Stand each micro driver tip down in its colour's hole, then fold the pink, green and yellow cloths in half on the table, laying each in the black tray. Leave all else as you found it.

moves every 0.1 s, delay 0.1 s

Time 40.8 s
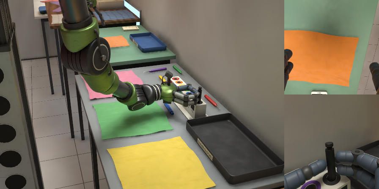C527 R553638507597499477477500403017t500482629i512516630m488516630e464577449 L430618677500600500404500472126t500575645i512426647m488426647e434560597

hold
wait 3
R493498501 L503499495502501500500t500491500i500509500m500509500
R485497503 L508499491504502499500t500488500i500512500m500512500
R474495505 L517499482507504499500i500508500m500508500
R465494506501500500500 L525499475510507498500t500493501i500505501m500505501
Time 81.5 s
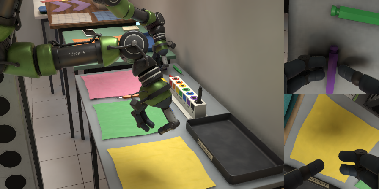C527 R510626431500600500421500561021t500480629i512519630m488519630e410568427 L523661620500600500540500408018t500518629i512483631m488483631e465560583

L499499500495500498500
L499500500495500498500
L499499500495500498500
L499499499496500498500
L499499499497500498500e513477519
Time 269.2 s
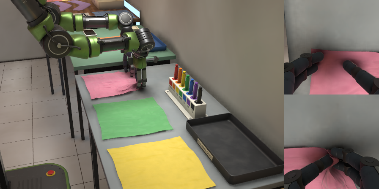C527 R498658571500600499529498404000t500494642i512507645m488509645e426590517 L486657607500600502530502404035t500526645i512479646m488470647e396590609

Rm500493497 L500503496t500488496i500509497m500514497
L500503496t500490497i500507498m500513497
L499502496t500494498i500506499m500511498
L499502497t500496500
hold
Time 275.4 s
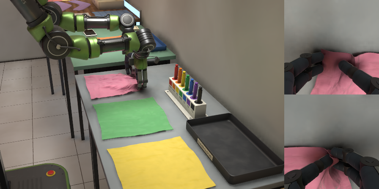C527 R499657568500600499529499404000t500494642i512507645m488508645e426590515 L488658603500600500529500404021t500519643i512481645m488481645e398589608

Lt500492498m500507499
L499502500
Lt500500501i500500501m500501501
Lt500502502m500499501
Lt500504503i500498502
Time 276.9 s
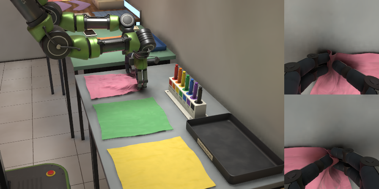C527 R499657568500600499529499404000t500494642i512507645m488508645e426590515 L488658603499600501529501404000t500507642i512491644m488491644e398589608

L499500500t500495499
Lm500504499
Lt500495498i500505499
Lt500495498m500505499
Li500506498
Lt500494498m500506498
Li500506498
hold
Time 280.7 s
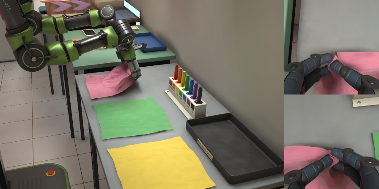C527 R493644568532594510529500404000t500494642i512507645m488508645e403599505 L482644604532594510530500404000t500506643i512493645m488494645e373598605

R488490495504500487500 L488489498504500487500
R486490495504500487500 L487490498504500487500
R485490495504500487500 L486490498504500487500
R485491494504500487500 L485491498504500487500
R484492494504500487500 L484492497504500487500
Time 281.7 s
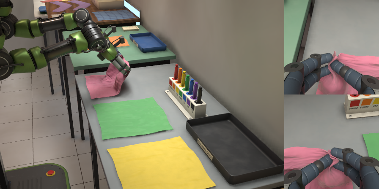C527 R482637565562576520530500404000t500494643i512507645m488508645e378600491 L472637602562576519529499404000t500507643i512493645m488494645e345600602

R477497492504500487500 L478497496504499487500m500506498
R476499492504500486500 L477498495504500487500
R475500491504500487500 L477500494504500487500
R475502491503500487500 L476501494504500487500
R475503491503501488500 L476502494504500488500t500491496
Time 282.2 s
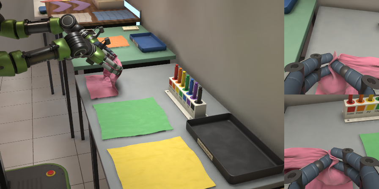C527 R473635562575562524530500405000t500494643i512507645m488508645e366596481 L464636600575563523530499404000t500507643i512493645m488494645e330597602

R474504491503501488500 L475504494504500488500
R475506491504500489500 L477505494504500489500
R476508491503500490500i500494498 L479507495503500490500
R479509492503500491500 L481507495503500492500
R481509493502500492500 L483508496502499493500
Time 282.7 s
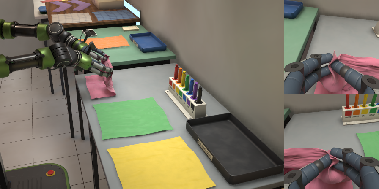C527 R464637559583549526530500405000t500493643i512507645m488508645e358592472 L455637598583549525529499404000t500507643i512493645m488494645e318593604

R484509494502500493500 L485508497502499494500
R486509494501500495500 L486509497502499495500
R489509495501501496500 L488508497502500495500
R491508496501501497500 L489509498502500496500
R492508497501501497500m500494498 L491509499501500497500
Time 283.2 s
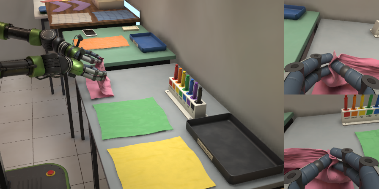C527 R458640557587541527530500405000t500493643i512506645m488507645e358590466 L450640596587542527529500404000t500507643i512493645m488495645e314591607

R494507497 L493508499501500497500
R495506497500500498500 L494507499
hold
R498503499 L497503500500499499500
R499502499
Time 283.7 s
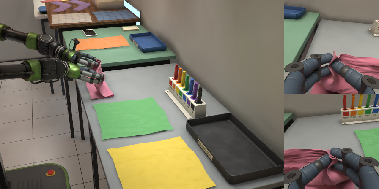C527 R456642556588539527530500404000t500492643i512506645m488507645e358589465 L447642595588539527529500404000t500507643i512493645m488495645e313590608

Rt500509496
hold
hold
R501500500 L501500501
R503499500 L502499502
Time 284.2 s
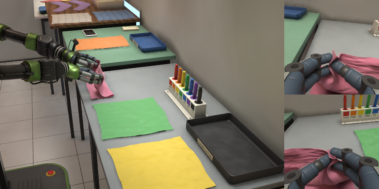C527 R456642556588538527530500404000t500492643i512506645m488507645e358589464 L447642595588538527530500404000t500507643i512493645m488495645e313590609

R505497501 L505497503500500501500
R507495502 L507495504
R510493503500500501500 L510493504
R513491503 L513491504
R517490504 L516490505500500501500m500506497
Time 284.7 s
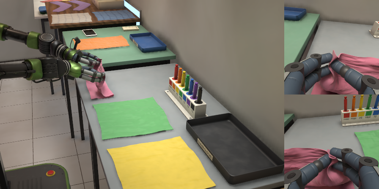C527 R459640557588539527530500405000t500492643i512506645m488507645e358590467 L450640596588539527529500404000t500507643i512493645m488495645e314591607

R519490505500501501500 L518490506
R521491506500501502500 L520491507
R522492506 L521493507
R523494506 L522493507499499502500
R523495507499500501500 L522495507
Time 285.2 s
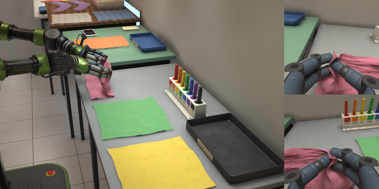C527 R467636560588540527529500404000t500492643i512506645m488507645e360593473 L457637598588540527529500404000t500507643i512493645m488495645e319594604

R523496507 L522496507
R523497507499500501500 L522497507500500501500
R523499507500500502500 L523498507500500501500
R524499507 L522499507
R523500506 L521500506500500501500
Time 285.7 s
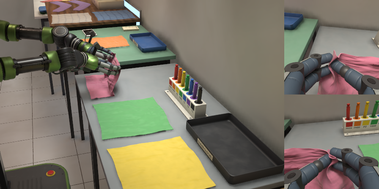C527 R476635562587541527529500404000t500492643i512506645m488507645e364596480 L466635601587541527530500404000t500507643i512493645m488495645e327596602

R521501506 L519501506500500501500
R517501505 L516502505
R512501504 L512501504499500501500
R507501502 L507501503
hold
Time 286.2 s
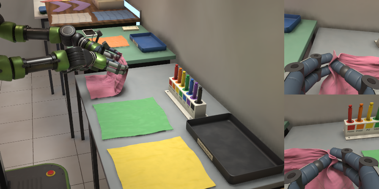C527 R482635565587542527529500404000t500492643i512506645m488507645e369597484 L472636603587542527529500404000t500507643i512493645m488495645e333598602

hold
hold
R497502499 L498502499
R494505498 L495504498
R489509496500500499500 L491507497501500499500
R485512495 L488509496501500498500
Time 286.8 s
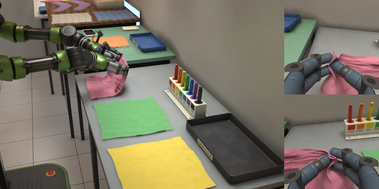C527 R481636564587542527529500404000t500492643i512506645m488507645e368597484 L471636603587542527529500404000t500507643i512493645m488495645e333598602

R482514494500500498500 L486511496
R481514494501501498500 L484512495500500498500
R481514494501501497500 L484512495500500498500
R482513494 L484512495501500498500
R483512495501500498500 L484511495501500498500
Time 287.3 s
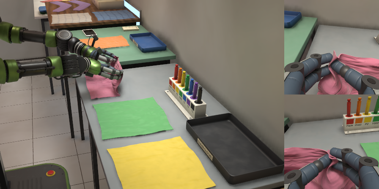C527 R475641562588539527529500404000t500493643i512506645m488507645e365596479 L466640601588539527529500404000t500507643i512493645m488495645e328597602

R484511495500500498500 L485511495501500498500
R485510496500500498500 L486510496
R486509496500500498500 L487510496500500498500
R487509496i500494497 L487509496500500498500
R488508496501500499500 L488508496
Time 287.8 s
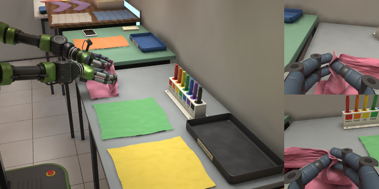C527 R469645561589536527529500404000t500493643i512506645m488507645e363594476 L460645599589537527529500404000t500507643i512493645m488495645e324595604

R489507497501500499500 L488507496501500498500
R489506497501500498500 L488507497
R489506497 L489507497
R490506497 L489506497500500498500
R491505496500500499500 L490506497
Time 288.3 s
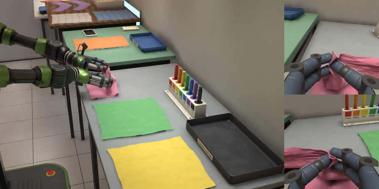C527 R464648559590534527529500404000t500493643i512506645m488507645e362593473 L456647597590535527529500404000t500507643i512493645m488495645e321594605

R492505497500500499500 L490506498
R491505497 L490506498501500499500
R492504497500500499500 L490506498501500499500
R492504497 L490505497
R492504497500500499500 L491505497
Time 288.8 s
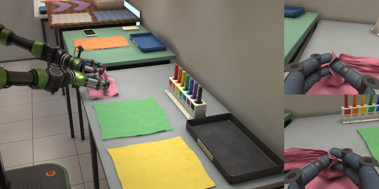C527 R461650558590533527529500404000t500493643i512506645m488507645e362593471 L452650596590533528529500404000t500507643i512493645m488495645e319593606

R492504498500500499500 L492504498500500499500
R493504498 L493504498
R495503498 L494503498500500499500
L495502498
R498500499500500499500
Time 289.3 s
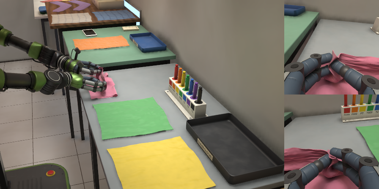C527 R458651557591532527529500404000t500493643i512506645m488507645e362592469 L449651595591532528529500404000t500507643i512493645m488495645e318593608

R499500500 L498501500
R499500500
hold
hold
hold
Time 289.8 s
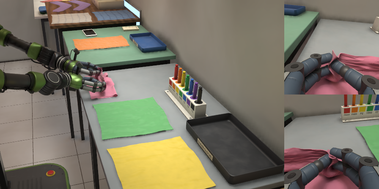C527 R458651557591531527529499404000t500493643i512506645m488507645e362592469 L449652595591532528529500404000t500507643i512493645m488495645e318593608

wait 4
R499500500501499499500 L500500501501500498500
R499500499501499498500 L499500501501501497500
R498501499502497496500 L499501500501502496500
R497501498503495494500 L498501500501504495500
R497502498504494492500 L497501500501505493500
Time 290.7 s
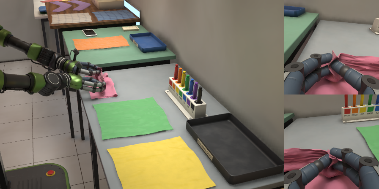C527 R458652557591529530531500405000t500493643i512506645m488507645e362592469 L448652595592529527528500404000t500507643i512493645m488494645e318593607

R496502498504493491500 L496502500502506491500
R496502498505493491500 L495501500502507489500
R496502498505493490500 L495502500502507489500
R496502498505493490500 L495502500502508489500
R496502498504493490500 L496502499502508489500
